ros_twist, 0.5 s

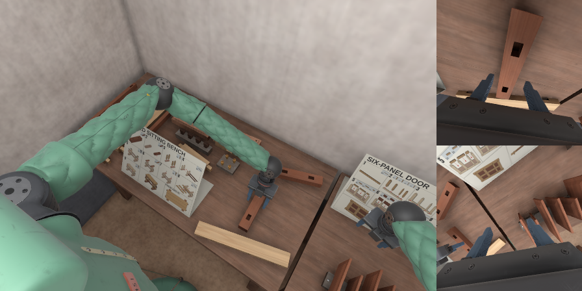R 762 -389 281, 9 2 -100, -14 -99 -4, 74. L 665 -13 70, -33 -8 -94, 25 -97 0, 64. Base. Camera 234 -222 1193, 38 40 -83, 71 -70 -1

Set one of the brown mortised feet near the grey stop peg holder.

right_twist: {linear: {x: 0.000, y: 0.000, z: 0.000}, angular: {x: 0.00, y: 0.00, z: 0.00}}
right_gripper: {position: 0.074}
left_twist: {linear: {x: -0.011, y: -0.001, z: -0.077}, angular: {x: 0.00, y: 0.00, z: 0.00}}
left_gripper: {position: 0.064}
cmd_vel: {linear: {x: 0.000, y: 0.000}, angular: {z: 0.000}}
